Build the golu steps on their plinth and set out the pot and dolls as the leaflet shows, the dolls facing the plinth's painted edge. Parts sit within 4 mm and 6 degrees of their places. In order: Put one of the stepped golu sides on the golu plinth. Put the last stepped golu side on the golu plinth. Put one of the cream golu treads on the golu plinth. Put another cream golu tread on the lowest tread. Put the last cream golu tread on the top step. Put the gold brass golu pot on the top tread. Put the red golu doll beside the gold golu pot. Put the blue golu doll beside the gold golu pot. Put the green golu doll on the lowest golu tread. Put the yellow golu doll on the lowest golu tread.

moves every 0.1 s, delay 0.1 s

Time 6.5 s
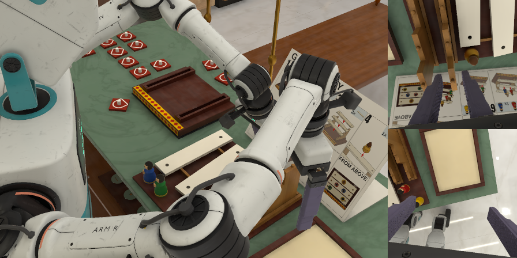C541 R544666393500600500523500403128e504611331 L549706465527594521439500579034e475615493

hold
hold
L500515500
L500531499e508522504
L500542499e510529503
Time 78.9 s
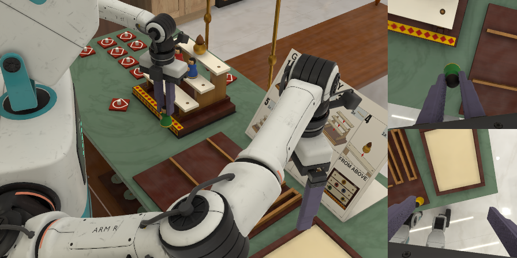C541 R544666393500600501523501403128e504611331 L478713521501600499586499449022e405641545

L491493562501495500500
L491492562502495500500
L491492562502495501500
L492493561501495501500
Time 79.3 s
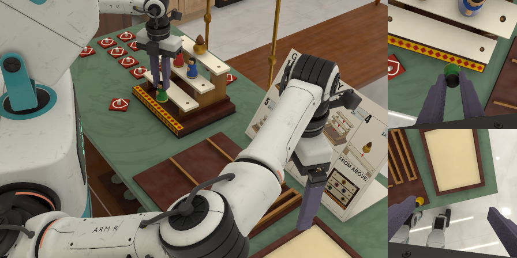C541 R544666393500600501523500403128e504611331 L474709547501600499589499455022e398644545

L492494557501496500500
L493493552502496500500
L494494541502497500500
L497496528501498500500
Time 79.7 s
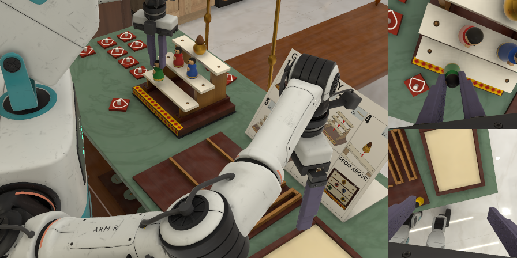C541 R544666393500600500523500403128e504611331 L470706572501600499592499461022e400643545

L499498515
hold
hold
hold
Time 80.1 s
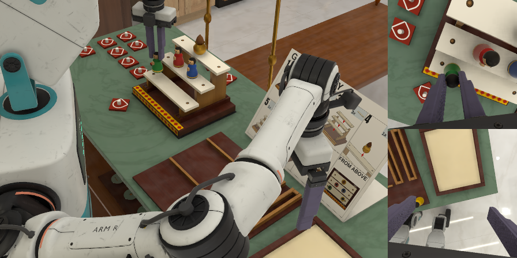C541 R544666393500600500523500403128e504611331 L469706576501600499592499462022e401643545

L500510500
L500520500
L500519500
L500512500500500500500
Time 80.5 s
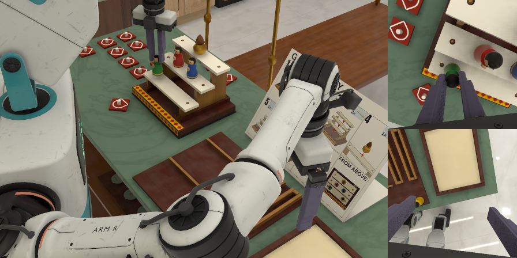C541 R544666393500600500523500403128e504611331 L469711576500600500592500462022e401644545

L500506500
hold
hold
hold
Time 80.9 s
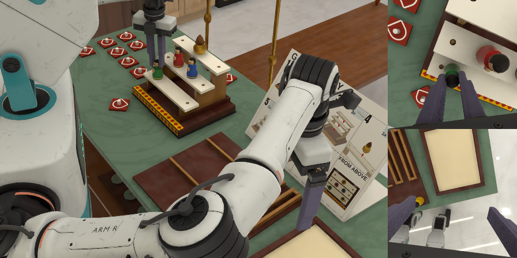C541 R544666393500600500523500403128e504611331 L469713576500600500592500462022e401644545

L500501500500500500516
hold
hold
hold
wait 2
